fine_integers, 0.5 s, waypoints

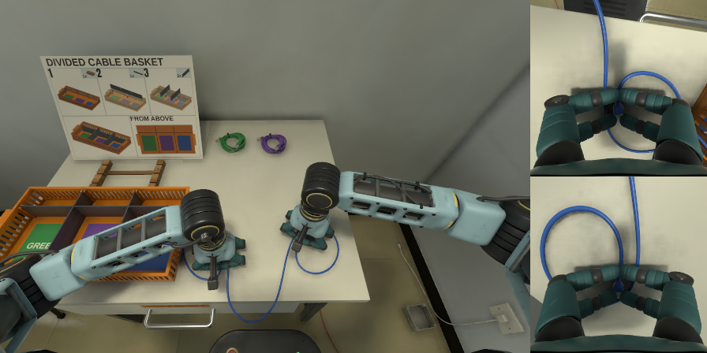R 373 -100 758, -1 1 -100, 47 89 0, 0, tips 19 -5 109, 19 7 109, -19 9 107, -19 -10 108. L 313 104 757, -1 0 -100, -12 99 0, 0, tips 19 6 109, 19 -6 109, -19 -10 108, -19 9 108. Base. Head 0 52. Camera 128 0 1323, 62 0 -79, 0 -100 0
37273,-10034,75771,-7489,-30328,-143,0,1857,-528,10934,1857,694,10928,-1857,898,10704,-1857,-1009,10803,31312,10441,75669,1944,-31208,-20,0,1857,620,10940,1857,-619,10898,-1857,-975,10783,-1857,921,10783,0,0,0,-9,9023

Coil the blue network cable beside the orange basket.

37326,-10005,75622,-7532,-30271,-134,1784,1857,-1945,10933,1857,2009,10917,-1857,2102,10902,-1857,-2011,10903,31354,10500,75529,2060,-31188,-19,1815,1857,1950,10834,1857,-2032,10899,-1857,-2077,10874,-1857,2027,10882,-7,-81,-2,-22,9027
